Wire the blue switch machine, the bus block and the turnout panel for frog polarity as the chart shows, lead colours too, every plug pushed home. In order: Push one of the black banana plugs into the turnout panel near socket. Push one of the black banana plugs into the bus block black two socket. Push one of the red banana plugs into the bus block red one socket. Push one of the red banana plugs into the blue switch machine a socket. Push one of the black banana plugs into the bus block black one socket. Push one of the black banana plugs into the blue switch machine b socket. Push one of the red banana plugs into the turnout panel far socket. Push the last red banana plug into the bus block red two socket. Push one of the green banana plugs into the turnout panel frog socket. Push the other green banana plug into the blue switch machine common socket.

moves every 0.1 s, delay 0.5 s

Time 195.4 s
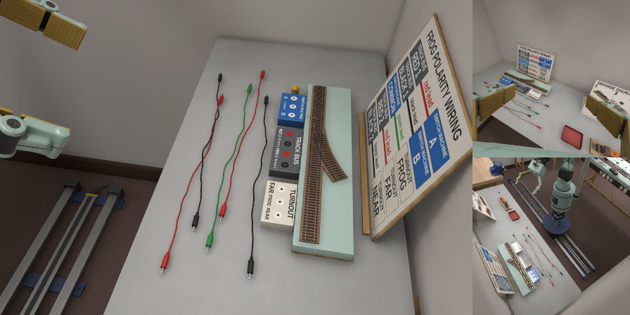C547 R455568338580559513516500401176e298441317

hold
B500502499
B500506497
B500513493
B500520489
B500527485
B500533482
B499538478
B498544475
B498549472
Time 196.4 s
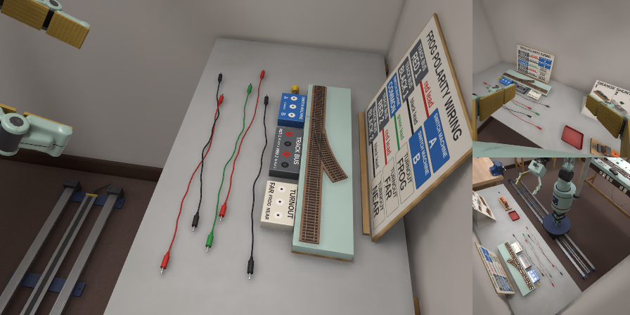C547 R456568339580559512515501401176e299441319

B497554470
B494558468
B492561465
B492564463
B490566462
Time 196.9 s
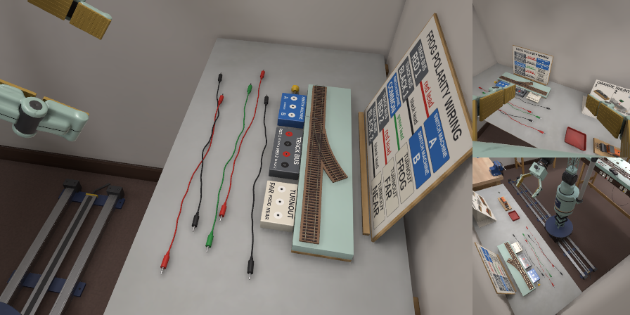C547 R460568344581559507508501400176e302441335

B487567461
B485567460
B483567459
B481566459
B480565460
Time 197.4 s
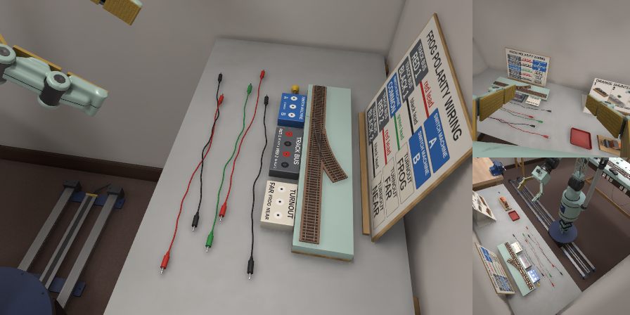C547 R466568353581559497495501400176e307441363

B478563460
B477560461
B477557462
B477552464
B477548466
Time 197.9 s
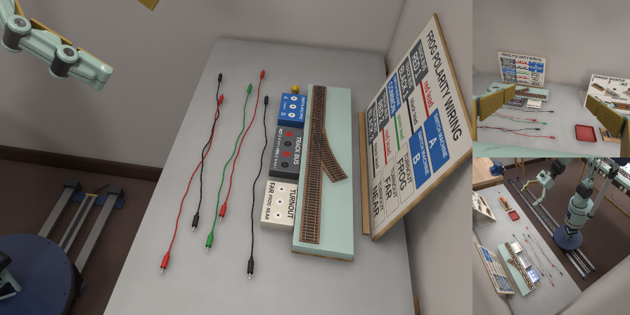C547 R468568364580559485481501402176e313441395

B477544469
B478540471
B480535473
B482530476
B484526480
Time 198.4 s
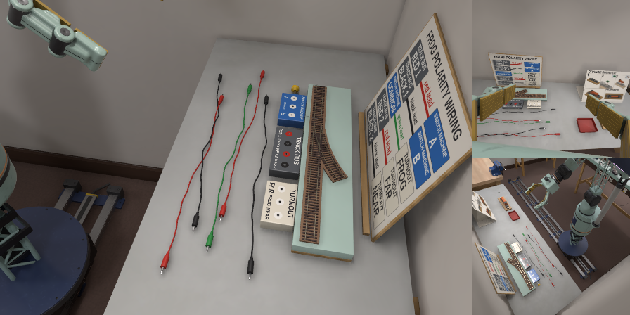C547 R466568372577559474468501405176e318441425

B487521483
B489516487
B492511490
B495507494
hold
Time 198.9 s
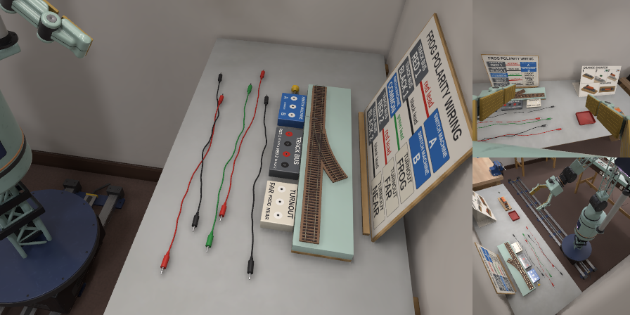C547 R463568377574559467459501409176e321441445

hold
hold
hold
hold
R505507497503502504460
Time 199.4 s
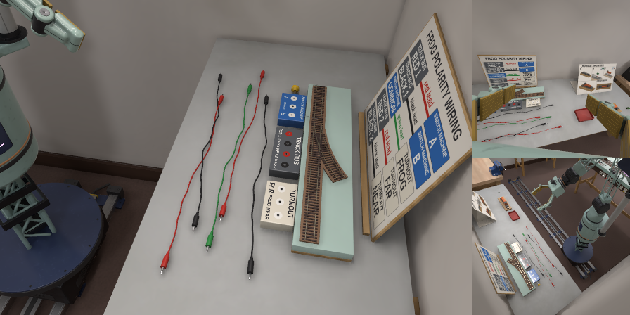C547 R462568379572559464455500411176e323441454

R510515494507504509460
R516524491509505513460
R517528489508506515460
R519530489508508514460
R520532487508511512460
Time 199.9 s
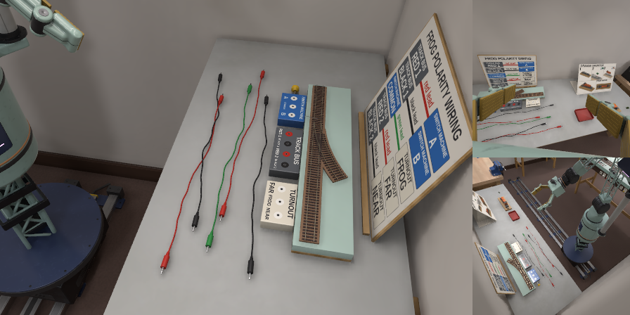C547 R461568379572559464455500411176e323441454

R519533487507514509460
R519534488506516507460
R520536489505517506460
R520537488503518505460
R520539488501518504460
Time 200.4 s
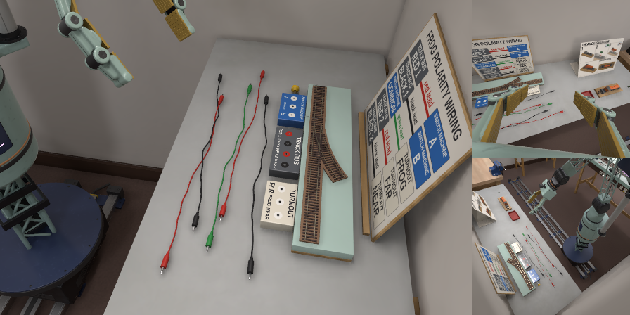C547 R470582374552579467444502417117e339444446

R521541488499518504472
R521542488498518503500
R522544488496518503500
R521545488494518502500
R522547488492517501500
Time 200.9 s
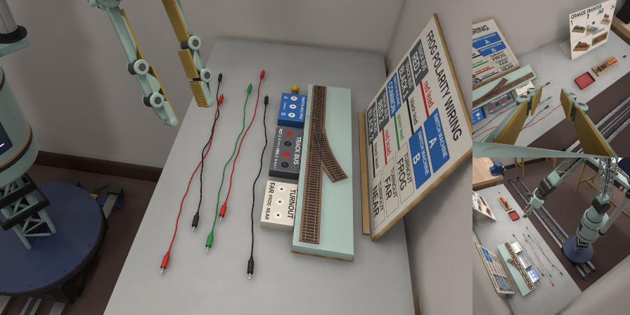C547 R480600368531588463422501437045e366452436

R522549488491517500500
R521548488490516499500
R519549489488515498500
R518549489487513497500
R518550489487512496500
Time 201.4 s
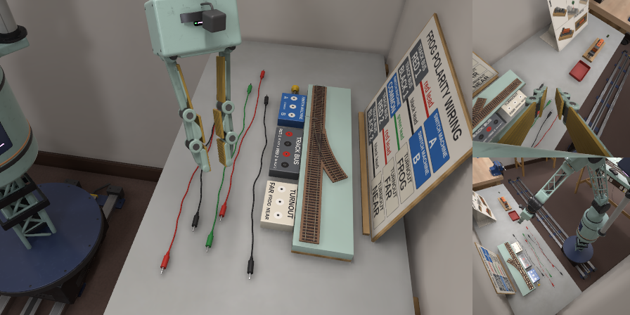C547 R491623361512587453406494466024e396467430

R517550489487511495500
R513547490488509495500
R510541492489506495500
R507532495492504496500
R504525496494502497500
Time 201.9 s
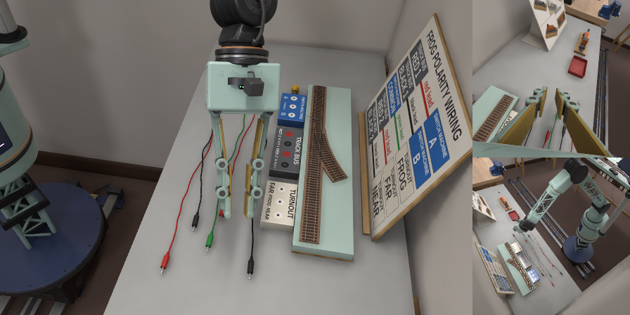C547 R501648355497578438400492495024e426490428

R501517497496501498500
R500512498
R500506500
R500503500
R500501500
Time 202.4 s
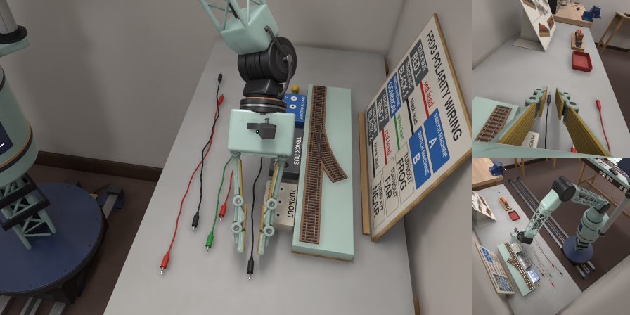C547 R507669350491567426401499511024e446515428

R500501500
hold
hold
hold
R499506500501500501494
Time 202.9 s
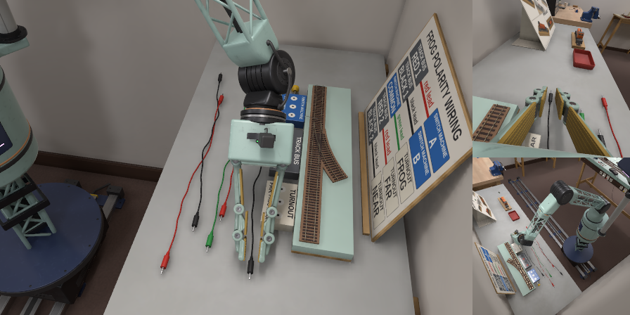C547 R507673350492565424401500511024e449520428

R499512499
R499514499
R500510500
R500506501
R500504500
hold
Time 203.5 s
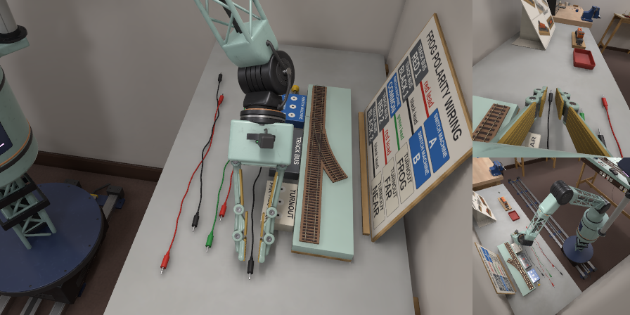C547 R507674350491565425401500511024e449521428

hold
hold
R500501500500500500491
R500501500500500500482
hold
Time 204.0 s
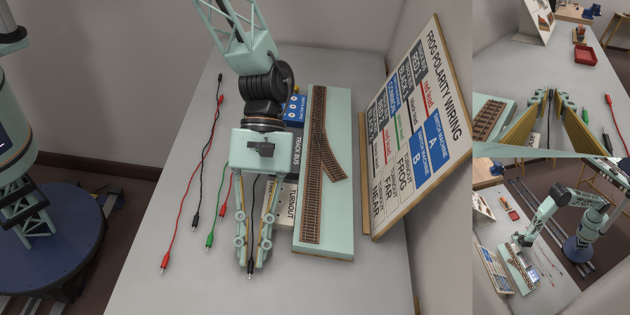C547 R507678350491565425401499511018e451524428

hold
hold
hold
R499495500
R499488500501501500500
R500481500502502496500
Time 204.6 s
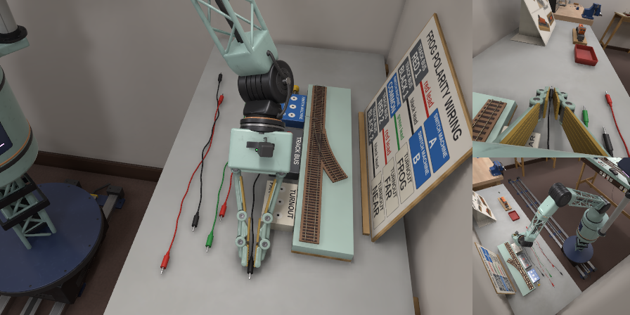C547 R507678350491566425401500511011e451524427

R500478501504505492500
R500477503506507488500
R500478504509509486500
R500481505510510486500
R500483506510511485500
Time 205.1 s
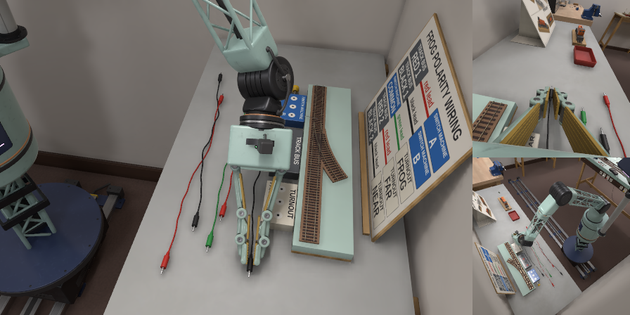C547 R507675350491566425401500512010e450522428

R501485507510511485500
R500486507511511485500
R500488507511511486500
R500489507511511486500
R500490507511511486500
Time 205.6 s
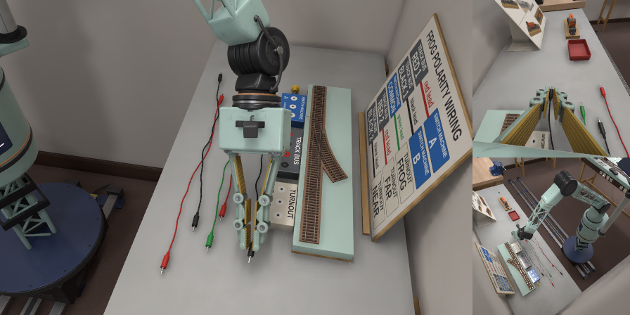C547 R507665352497575434406520527010e441508426

R500490508511511486500
R500491509511512486500
R501492508511512487500
R501494508511512487500
R501495509511512487500
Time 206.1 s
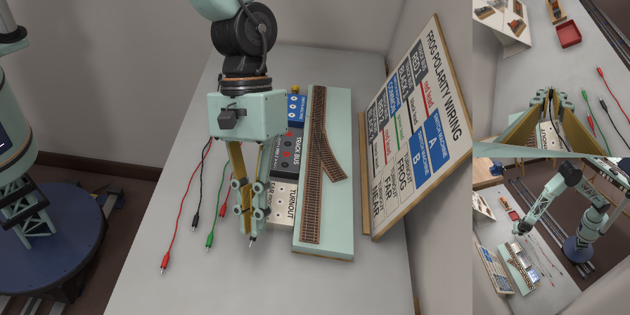C547 R507658355506585447421537550010e430497423

R501496510511512487500
R500497509511512488500
R501498509511512488500
R501498510511512488500
R502499510512510486500
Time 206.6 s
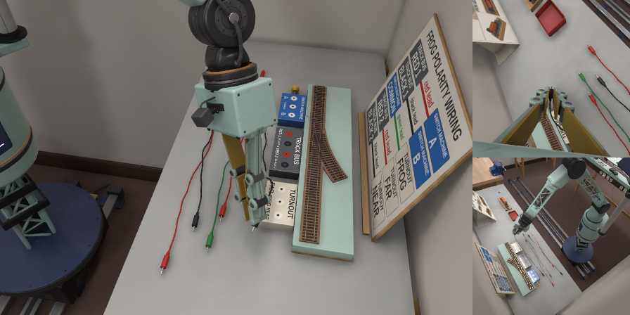C547 R507654360518590460445543572010e421489420

R502501510512508485500
R501503511512505484500
R501506513511503483500
R502509512511504483500
R503512514512507484500
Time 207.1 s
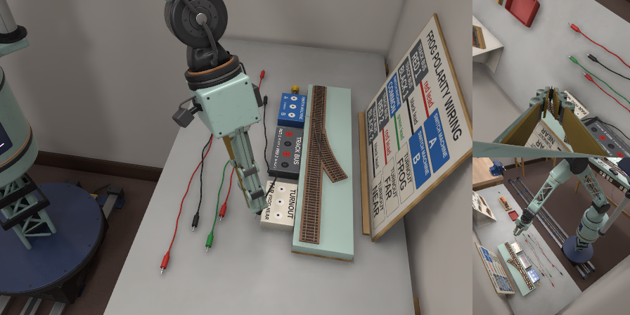C547 R508652365530591470472538588010e415484418

R505512511513510487500
R507513510513512489500
R508515508512511492500
R509516506510510493500
R508515504508508494500
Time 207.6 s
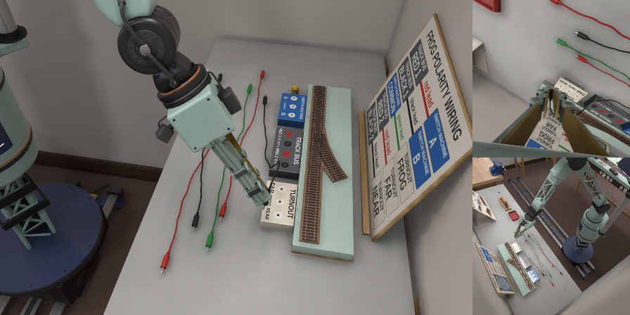C547 R510654369553583482492525596010e410482412

R508515502506506495500
R507513500503504498500
R505510500
R503506500500500500500
hold
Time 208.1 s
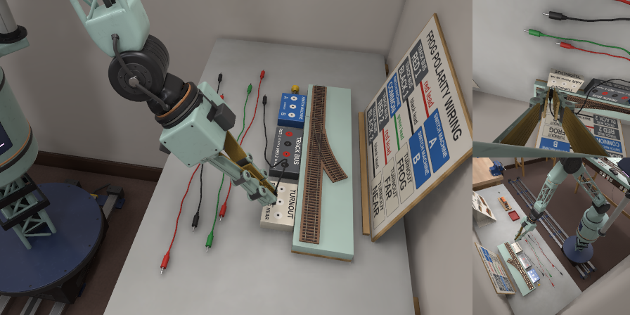C547 R514660374563577487514505599010e415488408

R500500500
hold
hold
hold
R500503500
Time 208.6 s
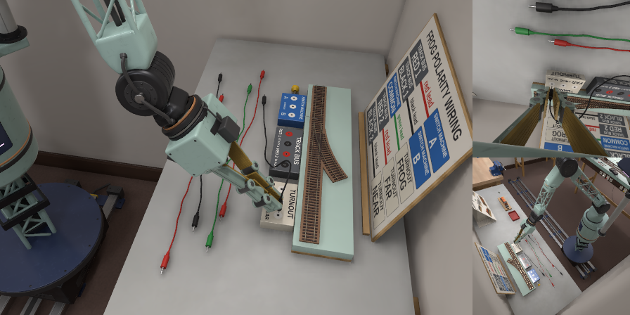C547 R516666374564576487519501598010e420493406

R499505499501500499500
R500506499
R500506500
R500508500
R499508500
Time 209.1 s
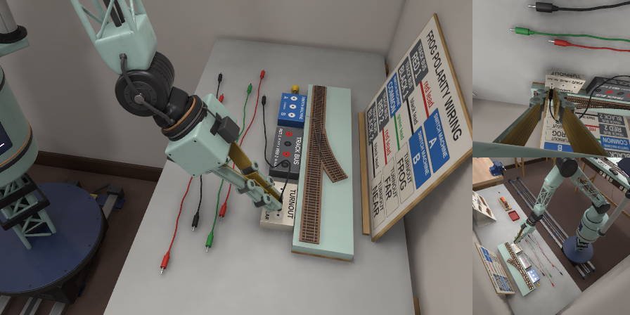C547 R516666374564575487519501598010e420493406

R499510500
R500512500
R500511500
R500511500
R500505500
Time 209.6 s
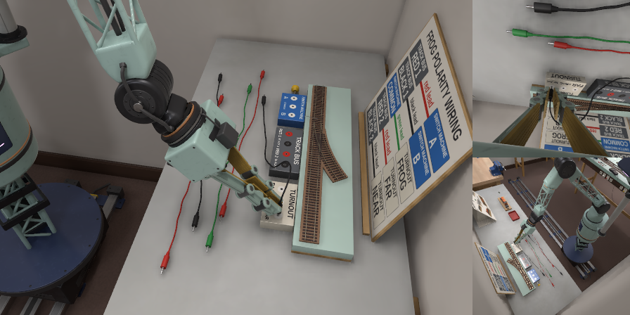C547 R516669374566575488519500598010e421496404

R499500500500500502500
R500499500
hold
hold
R500499500500500500513
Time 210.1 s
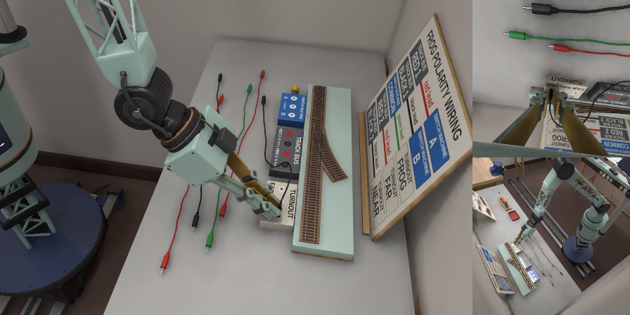C547 R516671374566574488519500598010e423498403

hold
hold
hold
hold
R497495501
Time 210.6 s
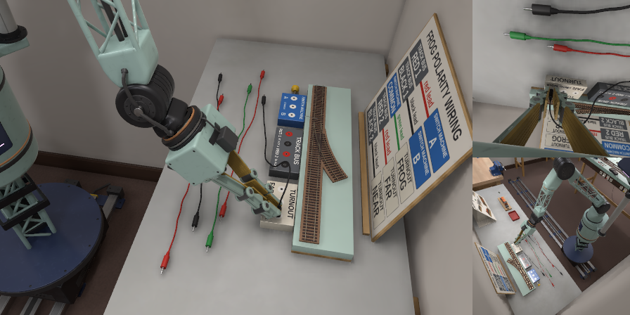C547 R516671374565575487519500598010e423498404

R493488502
R489480505501502500500
R487477509502504502500
R488475520504509504500
R490474531506513507500
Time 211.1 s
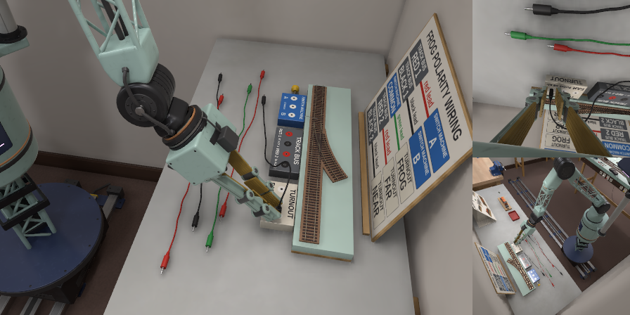C547 R516671374565575487519500598024e423497404

R493477541508514510500
R497481545509513512500
R500485548508508515500
R503488550507503518500
R505491548508504517500
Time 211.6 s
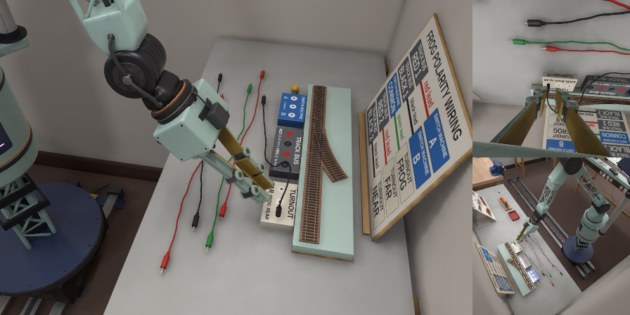C547 R510660379562577485527497596024e416488410

R505496548511508514500
R505499543513512510500
R504500538514513508500
R504501536515512507500
R505501535515512507500
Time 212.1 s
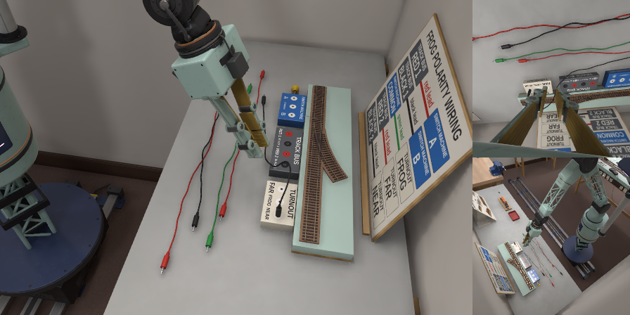C547 R510651402540591488544493590024e411477430

R505502533516512507500
R505503532516512506500
R505505530516512506500
R505504529517511507500
R505506528517511507500
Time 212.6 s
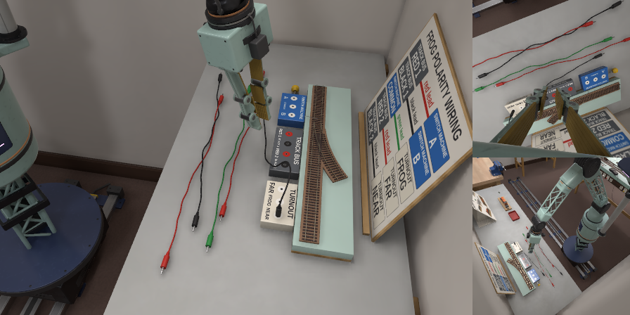C547 R512650423523597501563484576024e415479438

R504507527517511507500
R505507527517511507500
R505508525518510507500
R505510525518510507500
R504510524518510508500
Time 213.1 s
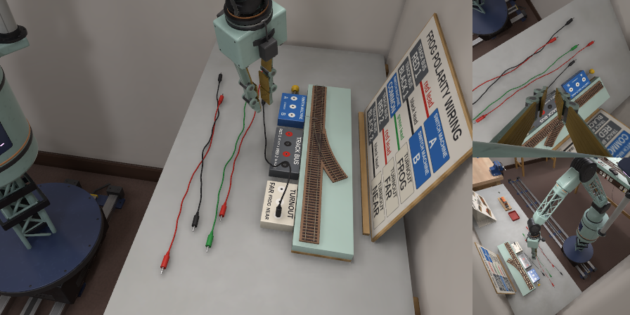C547 R514652439513597521580477555024e421484437

R505510523518510508500
R504512522518509508500
R503513521518509507500
R504514521518509508500
R503515520518509508500
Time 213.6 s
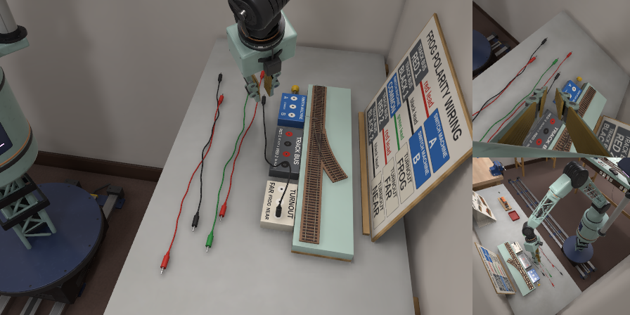C547 R516656452507589545592477532024e430494433

R504517518517509508500
R503517515516509508500
R502517512515508507500
R501515509512507506500
R501513507510505504500
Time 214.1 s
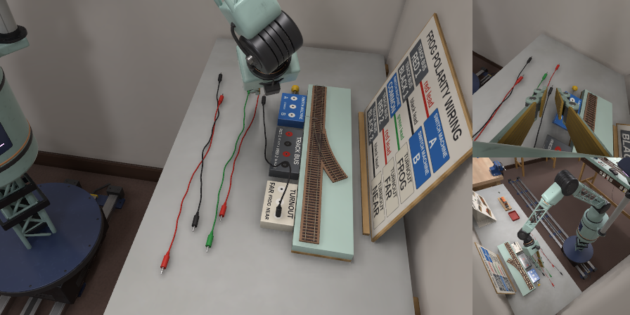C547 R518662463503574567598486511024e440507427

R501511505506503502500
R500511503503501501500
R500507502
hold
R500502500
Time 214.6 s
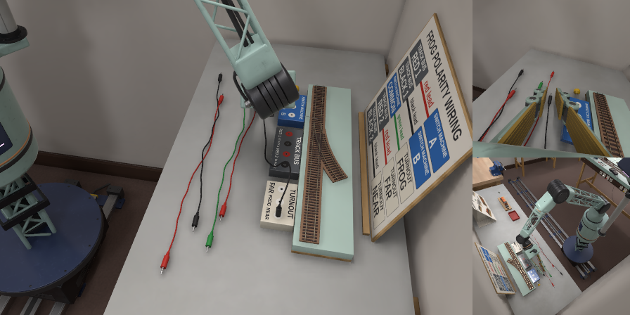C547 R519669470504558581600498496024e449523421

R500500500500501500500
hold
R500500500
hold
hold
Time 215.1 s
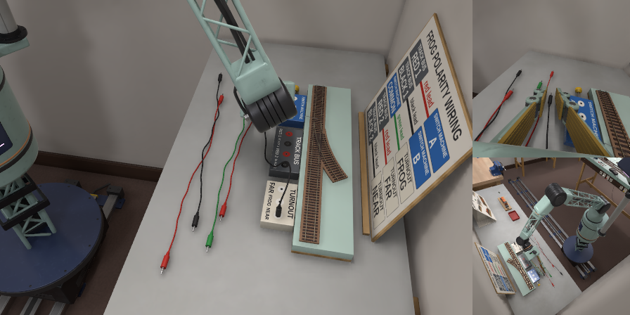C547 R519673472504555584600500495024e452529419

R500506500500502500492
R500512499500505500500
R499514499
R499510499
R501506500
R501503500
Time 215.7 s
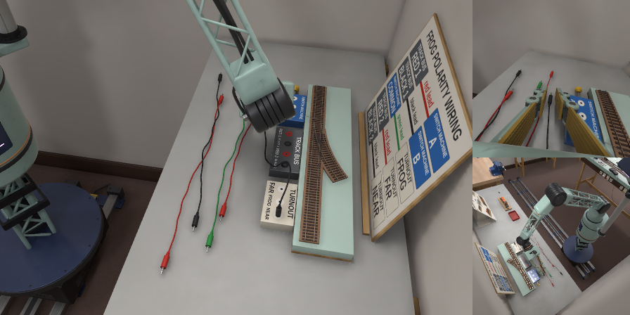C547 R519673472505555584600500494024e452529419

hold
R500503500500501500484
hold
hold
hold
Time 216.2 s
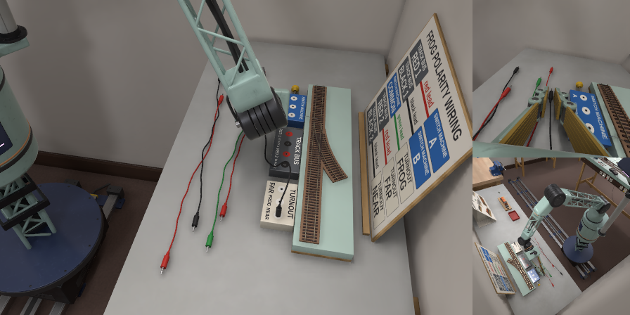C547 R519678471509554584599500490016e453531418

hold
hold
hold
hold
R502497500
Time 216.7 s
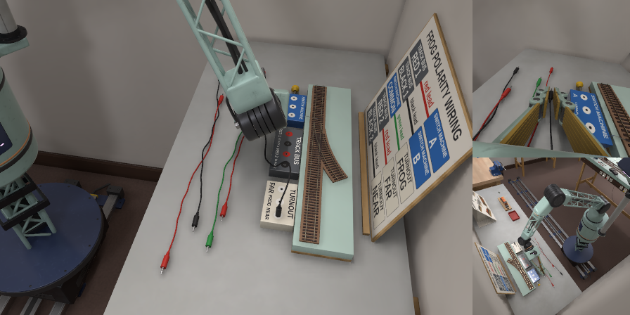C547 R519678471509554584599501489011e453532418

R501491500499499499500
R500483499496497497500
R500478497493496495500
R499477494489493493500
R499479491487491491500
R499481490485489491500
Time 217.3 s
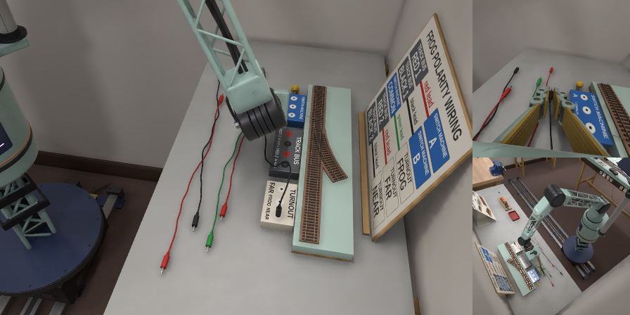C547 R519678471509554584599501489010e453531418

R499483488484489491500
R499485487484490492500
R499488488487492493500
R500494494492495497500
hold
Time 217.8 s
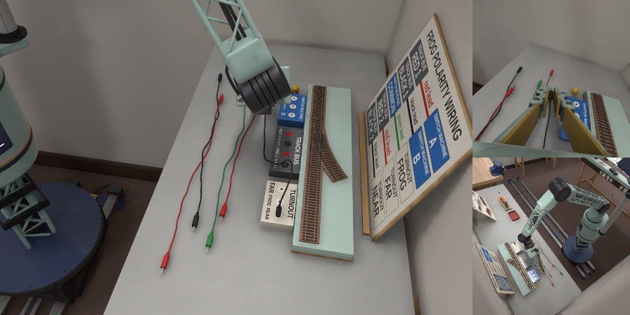C547 R519668469508563577599489498012e446518422

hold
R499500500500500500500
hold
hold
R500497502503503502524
